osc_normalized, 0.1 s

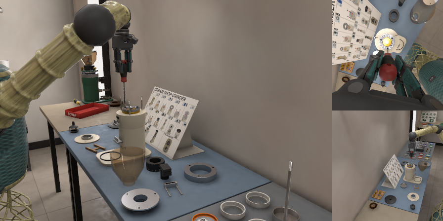R 627 -73 416, -1 1 -100, -99 -17 1, 30. Base. Camera 151 -1365 594, 46 85 -27, 88 -48 -1

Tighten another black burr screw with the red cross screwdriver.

[-0.002, -0.005, -0.001, 0.001, -0.004, 0.323, 1.00, 0.000, 0.000, 0.000]
